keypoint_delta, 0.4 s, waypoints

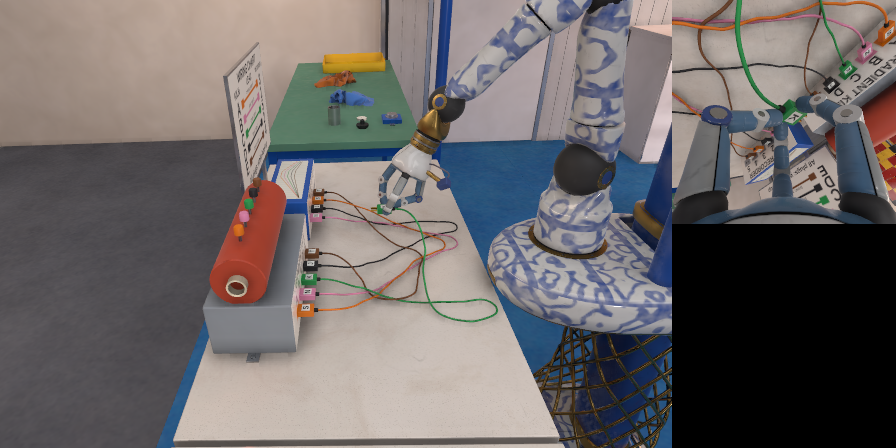R 98 498 926, -46 88 -7, -86 -47 -19, 16, tips 0 -10 133, 22 11 145, -13 3 143. Base. Camera 1500, -2 50 86, 100 4 0

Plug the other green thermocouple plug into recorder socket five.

R471529647488493500513507505t500501500i482495492m518498490 B500500500
